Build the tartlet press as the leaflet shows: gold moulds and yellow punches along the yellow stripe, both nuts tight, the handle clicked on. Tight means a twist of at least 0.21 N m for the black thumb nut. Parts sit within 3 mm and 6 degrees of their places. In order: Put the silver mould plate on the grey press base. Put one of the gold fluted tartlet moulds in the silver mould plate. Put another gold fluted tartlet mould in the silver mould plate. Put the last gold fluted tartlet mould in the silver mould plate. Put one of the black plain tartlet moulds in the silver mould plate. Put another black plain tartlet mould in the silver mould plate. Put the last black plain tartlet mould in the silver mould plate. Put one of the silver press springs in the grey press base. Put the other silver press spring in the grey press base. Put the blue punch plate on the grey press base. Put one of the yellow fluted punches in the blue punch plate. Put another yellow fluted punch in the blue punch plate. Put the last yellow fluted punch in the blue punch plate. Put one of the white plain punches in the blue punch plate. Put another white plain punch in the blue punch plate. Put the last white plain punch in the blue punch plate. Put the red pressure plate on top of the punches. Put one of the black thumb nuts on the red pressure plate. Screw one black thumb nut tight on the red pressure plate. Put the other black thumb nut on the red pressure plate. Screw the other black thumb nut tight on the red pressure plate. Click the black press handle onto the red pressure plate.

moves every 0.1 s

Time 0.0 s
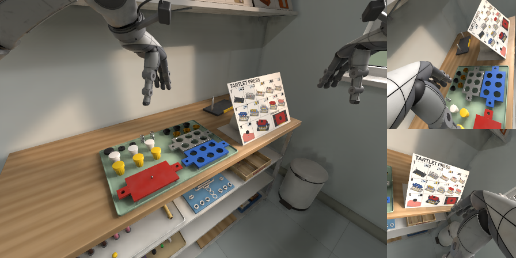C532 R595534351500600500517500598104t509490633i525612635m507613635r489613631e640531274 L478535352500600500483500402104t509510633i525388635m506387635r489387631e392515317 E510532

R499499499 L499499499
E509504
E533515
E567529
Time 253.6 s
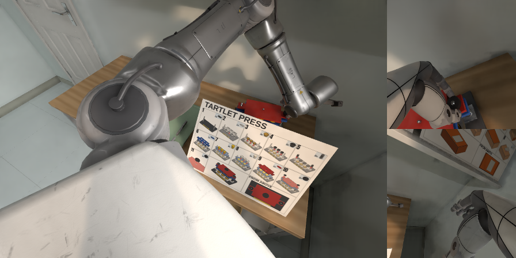C553 R615527290500600500585500553104t509490633i525612635m507613635r489613631e624503200 L607633373500600500475500403013t515470634i516427636m507453580r489457571e528530364 E558553

L498500500500549500500t502481494i503519494m500500496r500500497e468498518
L498500500500551500500t502478493i503521493
L498499500500552499500t502477493i503521493m500500497r500500497
L498499500499552499500t502477492i503521493m500500497r500500497e478500510
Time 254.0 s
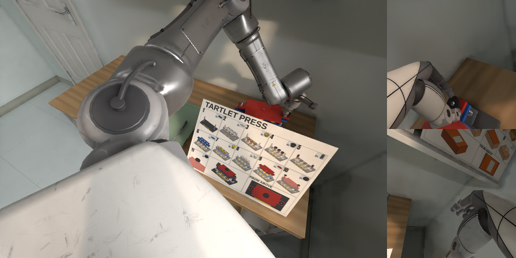C553 R615527290500600500585500553104t509490633i525612635m507613635r489613631e625503199 L608634373499600500423500437011t515468634i517430635m507453576r489457568e516530371 E558553

L499499500499551499500t502477492i503520493m500500497r500500497
L499499500499551499500t502479493i502519494m500500497r500499497
L500499500499552499500t502480494i503518494m500500497r500499497e517499492
L501498500500552499500t502481494i503518494m500500497r500499497e523509491
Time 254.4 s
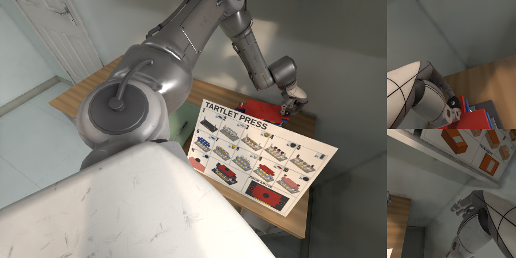C553 R615527291500600500585500553104t509490633i525612635m507613635r489613631e625503200 L608634373500600500401500515011t515469634i517430635m507453572r489456563e516528371 E558553

L501498499500551500500t502482494i502516495m500500497e522527494
L500499499499551500500t502482495i501514496m500499497r500499498e522544495
Re501502501 L500499500499552501500t502481495e525556491
L499499500500548501500t501486496i501510497e531557483
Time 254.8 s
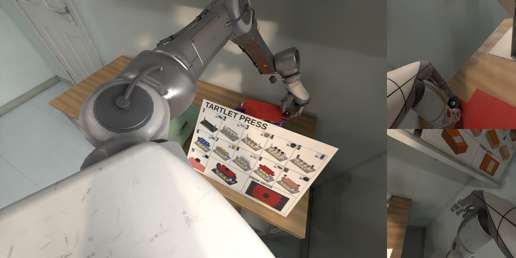C553 R615527291500600500585500553104t509490633i525612635m507613635r489613631e625503199 L608634373501600500438500578012t515470634i517431635m507452568r489455561e524542368 E558553

L499499499500530501500t500495499i500504499m500500501r500500501
Lt500501500i500501500m500501501r500501501
Lt500502500i501501500
Lt500501500i501500500
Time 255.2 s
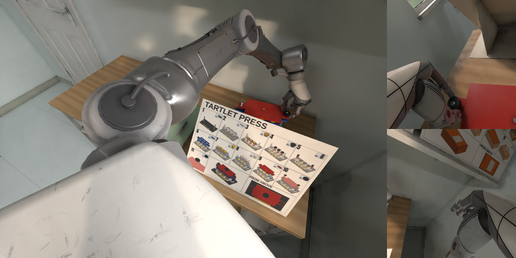C553 R615527290500600500585500553104t509490633i525612635m507613635r489613631e624503200 L607633373500600500460500592014t515471634i517429635m507453569r489455562e528550366 E558553

Lt500501500
Lt500503500i500498500
Lt499504500i499496500
hold
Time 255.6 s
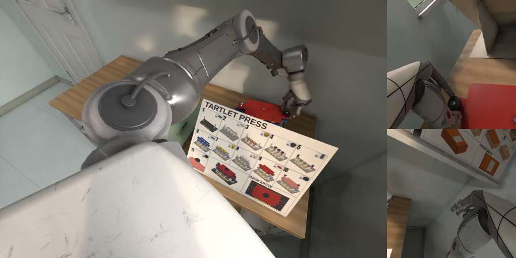C553 R615527290500600500585500553104t509490633i525612635m507613635r489613631e624503199 L607634373500600500460500592018t515474634i517427635m507453569r489455562e529550365 E558553

Lm500500505r500501504
Li500499500m500500507r500501506
Li500499500m500500507r500501506
Li500499500m500500506r500500505
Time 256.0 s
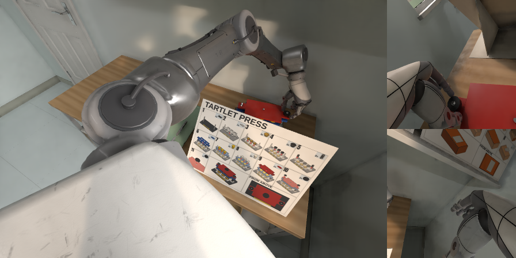C553 R615527290500600500585500553104t509490633i525612635m507613635r489613631e624503199 L607634373500600500460500592020t514475634i517424635m507453576r489457567e529550365 E558553

Li499499500m500500502
Lm500500502r500500502
L499499499500497500500m500499502
L499499499500481500500r500500501
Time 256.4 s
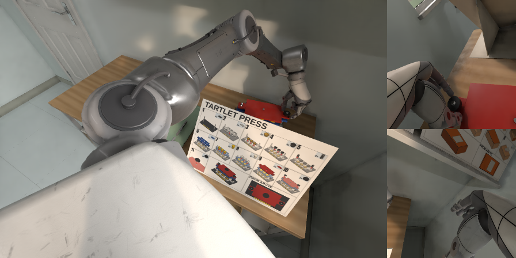C553 R615527290500600500585500553104t509490633i525612635m507613635r489613631e624503199 L607634373500600500459500591021t514476634i516423635m507453579r489457571e528550365 E558553

L499499499500462500500
L498499498500452500500
L497498498500450499500
L498498498500450499500
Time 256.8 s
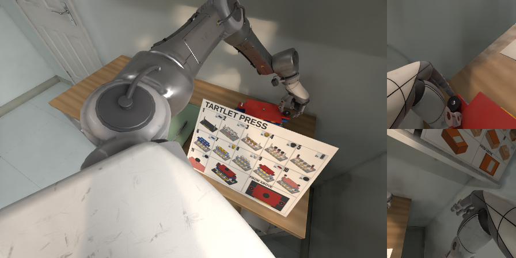C553 R615527290500600500585500553104t509490633i525612635m507613635r489613631e625503199 L608634373499600500414499550022t514476634i516423635m507453580r489457571e515539372 E558553

L500498498500451499500
L501499497500450499500
L500499497501450500500
L500498498501450500500e534468476
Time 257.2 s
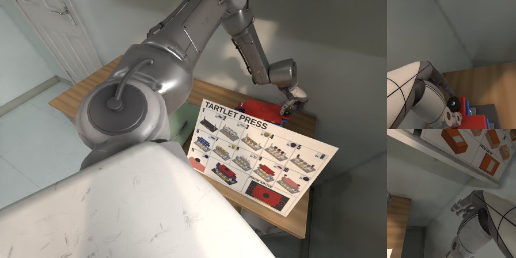C553 R615527290500600500585500553104t509490633i525612635m507613635r489613631e625503199 L608634373500600498402500481022t514476634i516423635m507453580r489457571e518524369 E558553

L500497500502450500500e530483480
L497499500502450501500e522501488
L496501499502450501500e517519495
L497502498501450501500e517530497
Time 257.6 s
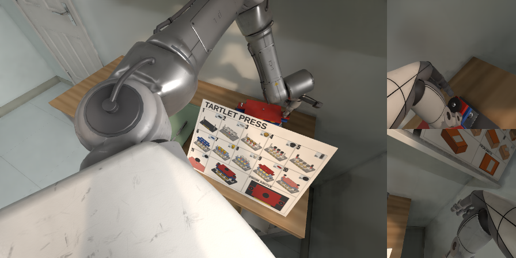C553 R615527290500600500585500553104t509490633i525612635m507613635r489613631e624503200 L608633374502600499439500421022t514476634i516423635m507453580r489457571e525523365 E558553

L497501498501454502500
L498500497501471502500
L499499496501488501500
hold
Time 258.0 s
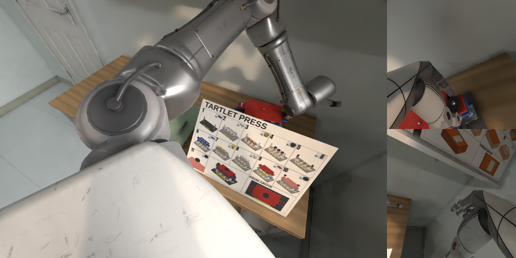C553 R615527290500600500585500553104t509490633i525612635m507613635r489613631e624503200 L607634373501600499479499402022t514476634i516423635m507453580r489457571e530528362 E558553

Lt500499500i500501500
L499499500t501495500i500505500
Lt501492500i500508500
Lt502490500i501510500
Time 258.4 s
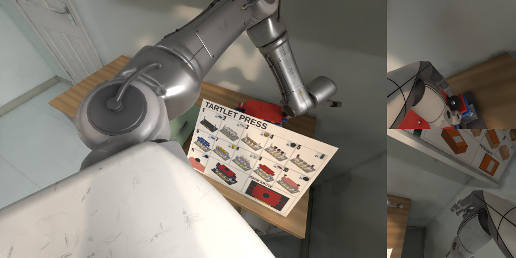C553 R615527290500600500585500553104t509490633i525612635m507613635r489613631e624503199 L607634373500600500479500402015t515471634i516427635m507453580r489457571e531528362 E558553

Lt500497499i501504499
Lt501490497i502512496m500500497r500500498
Lt502480493i503520492r500500497
Lt502477492i503523491m500500496r500500497
Lt502476492i503523492m500500497r500500497
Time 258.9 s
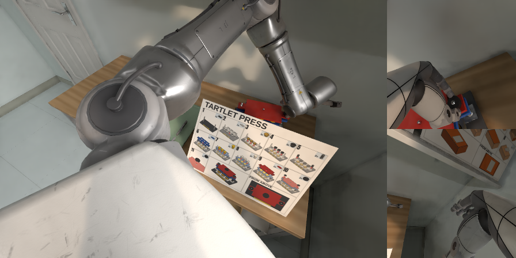C553 R615527290500600500585500553104t509490633i525612635m507613635r489613631e624503199 L607634373500600500479500402011t516468634i516430635m507452577r489457568e531528362 E558553

Lt502477492i504523492m500500497r500500497
L499498499500503500500t502477492m500500497r500500497
L499499499500519500500t502477492m500500497r500499497
L499499499500537500500t502477492m500500497r500499497e469510521
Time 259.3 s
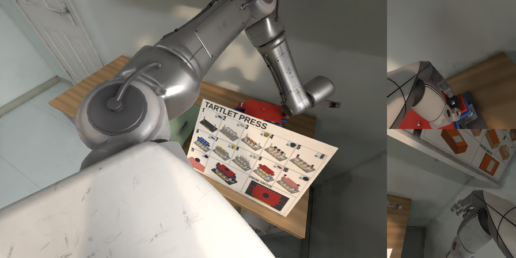C553 R615527290500600500585500553104t509490633i525612635m507613635r489613631e624503200 L607634373500600500469500405010t516468634i517430635m507452573r489456565e528528364 E558553

L499498499500546500500t502477492m500500497r500499497
L499498500500547499500t502477492m500500497r500499497
L500499499499548499500t502477492m500500497
L500499499499548499500t502477492m500499498r500499499e482500508
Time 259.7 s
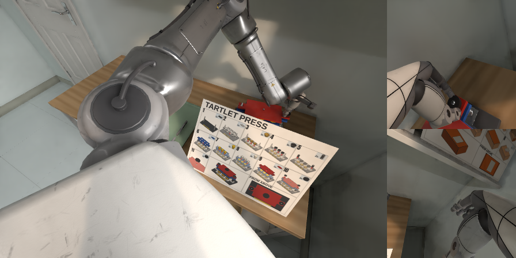C553 R615527290500600500585500553104t509490633i525612635m507613635r489613631e625503199 L608634373499600500417499445011t516468634i517430635m507452569r489455561e515531371 E558553

L500498499499548499500t502477492r500499499
L500498499499548499500t502477492
L500498499499548499500t502477492
L500498498499546499500t502477492e523503490
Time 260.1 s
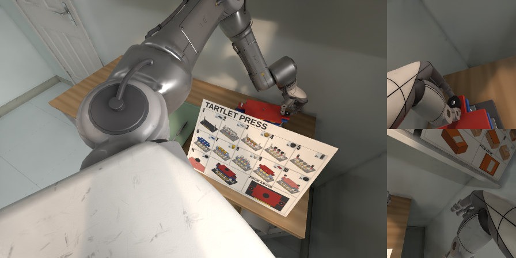C553 R615527291500600500585500553104t509490633i525612635m507613635r489613631e625503199 L608634373500600500401500511011t516468634i517430635m507451568r489454560e515528371 E558553

L500498498500541500500t502477492e518518495
L500498498500535501500t502476492e513527498
L499498498499532501500t502476492e513532498
L499498498499529500500t502476492e513533497
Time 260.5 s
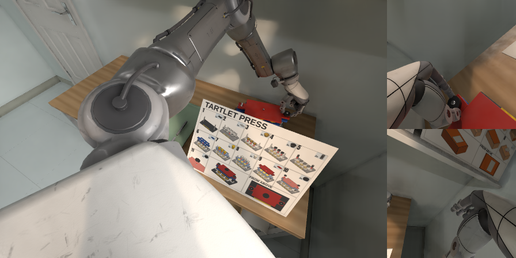C553 R615527290500600500585500553104t509490633i525612635m507613635r489613631e624503199 L607634373500600500420500561011t516468634i517431635m507451568r489454560e520535370 E558553

L499498498499518500500t502476492
Lt502476492
L499498498500501500500t502476492
Lt502476492
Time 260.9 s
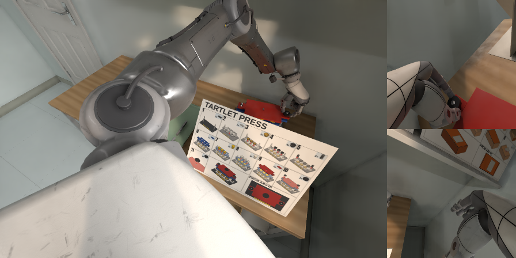C553 R615527290500600500585500553104t509490633i525612635m507613635r489613631e624503199 L607634373500600500431500572011t516468634i516430635m507451568r489454560e521540369 E558553

L500498498500502500500t502476492
Re501502501 L500498498500508500500t502477492e509514496
L500498498500515500500t502476492
L499498498500518500500t502476492e515525492
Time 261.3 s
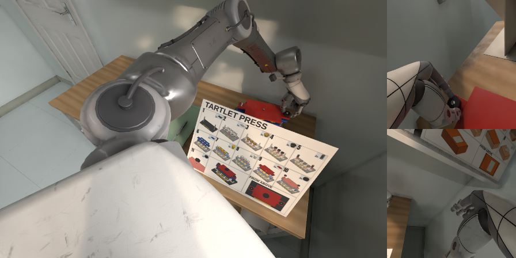C553 R615527290500600500585500553104t509490633i525612635m507613635r489613631e624503199 L607634373500600500437500577011t516468634i516430635m507451568r489454560e523543368 E558553

L500498498500520500500t502477492
L499499498500520501500t502477492
L500499498501519501500t501482494i503518494
L500499498501513500500t500494499i501507499
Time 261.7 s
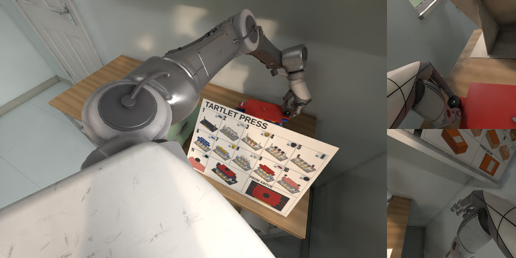C553 R615527290500600500585500553104t509490633i525612635m507613635r489613631e624502199 L608633374500600500462500592012t516468634i516429635m507451568r489454560e530550364 E558553

L498499497t500501500i500501500
Li500499500
hold
Lt500500499i500499500
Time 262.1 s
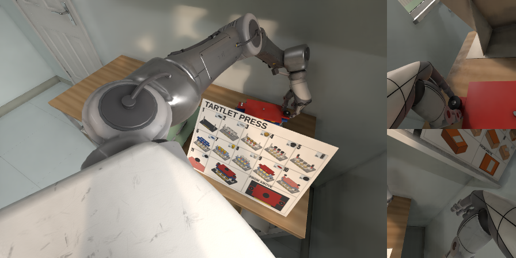C553 R615527290500600500585500553104t509490633i525612635m507613635r489613631e624502199 L608633373500600500467500594015t515471634i516427635m507451568r489454560e531551364 E558553

Lt500502500i500498500
Lt499505500i500495500m500501503r500501503
Lt499505500m500501506r500501506
Lt499503500i500498500m500500506r500501507
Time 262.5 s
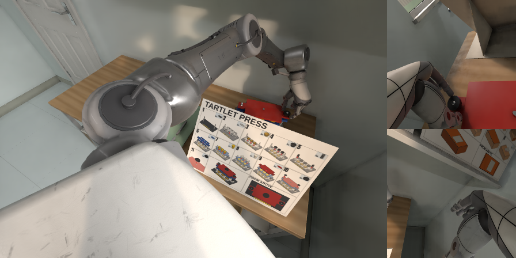C553 R615527290500600500585500553104t509490633i525612635m507613635r489613631e624503199 L607633373500600500467500594022t514476634i516422635m507452572r489455564e531551364 E558553

Lm499500507r500501506
Lm499500506r500501505
Lm500500502
Lm500500502r500501502
Lm500500502
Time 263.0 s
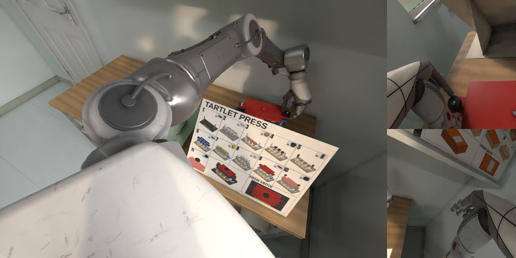C553 R615527290500600500585500553104t509490633i525612635m507613635r489613631e624503199 L607633373500600500467500594022t514476634i516422635m507453578r489456571e531551364 E558553

L499497498
L498488499500499500500m500500501
L495478501500498500500
L485477511500492500500
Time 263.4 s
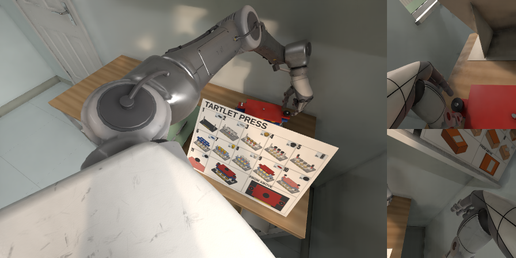C553 R615527290500600500585500553104t509490633i525612635m507613635r489613631e624503199 L606628374500600500465500594022t514476634i516422635m507453580r489457571e529547365 E558553

L475483521500486500500
L467493529499482500500
L466500531499481500500
L466503531500480500500
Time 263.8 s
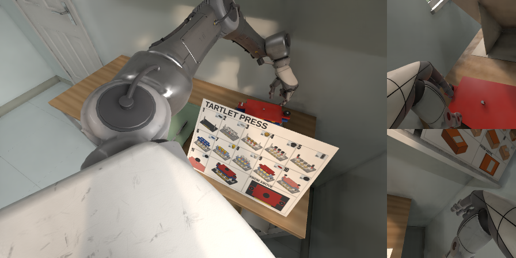C553 R615527290500600500585500553104t509490633i525612635m507613635r489613631e624503199 L594626387500600500442500581022t514476634i516422635m507453580r489457571e514540373 E558553

L467504530500480500500
L466504530500480500500
L466503530500480500500
L466503530500480500500
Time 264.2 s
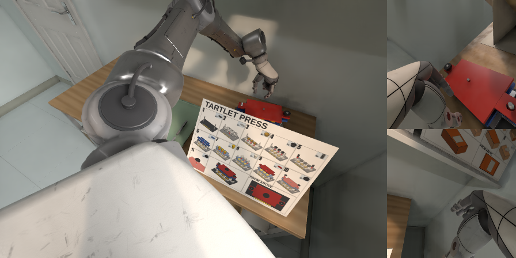C553 R615527290500600500585500553104t509490633i525612635m507613635r489613631e624503199 L580628400500600499420500561022t514476634i516422635m507453580r489457571e498539378 E558553

L466504530500480500500
L467503531501481500500
L467503530501481500500
L467503529500480500500
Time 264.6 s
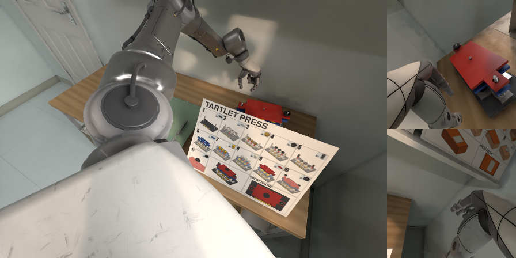C553 R615527290500600500585500553104t509490633i525612635m507613635r489613631e625503199 L568630412500600500408500539022t514476634i516422635m507453580r489457571e485538380 E558553

L466504527500480500500
L465503527501480500500
L464503526501481500500
L464503523500481500500
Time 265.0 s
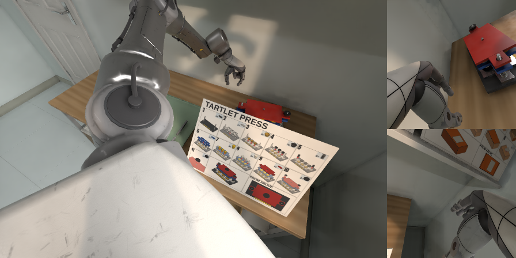C553 R616527290500600500585500553104t509490633i525612635m507613635r489613631e625503199 L552632426500600499400500507022t514476634i516422635m507453580r489457571e473538380 E558553

L464504522500480500500e481498499
L463504521501480500500
L463503520501480500500
L462504517501480500500
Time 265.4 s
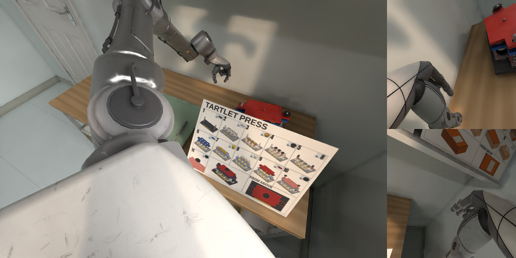C553 R616527290500600500585500553104t509490633i525612635m507613635r489613631e625503199 L538635434500600499402500481022t514476634i516422635m507453580r489457571e463537379 E558553

L461503516501481500500
L460503515501481500500
L461503513500480500500t499502500i500498500
L460503512500480501500
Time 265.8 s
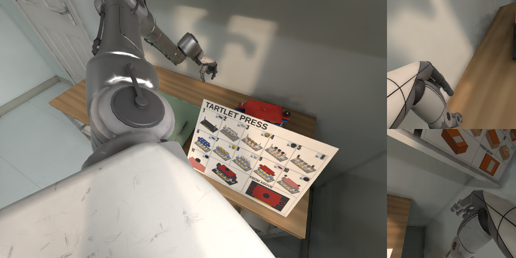C553 R616527290500600500585500553104t509490633i525612635m507613635r489613631e625503199 L522636441501600500411500454023t514477634i516422635m507453580r489457571e453535377 E558553

L459503511500480501500
L459503509501481500500
L458504507501481500500
L457504506500480500500
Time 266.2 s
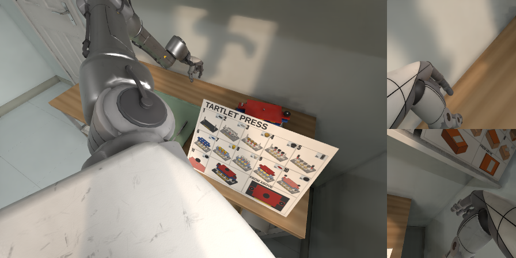C553 R616527290500600500585500553104t509490633i525612635m507613635r489613631e625503199 L504638446500600500428500431025t514478634i516420635m507453580r489457571e444534374 E558553

L457504505500480500500
L457504503501480501500
L456504501501481501500
L454504500500481500500
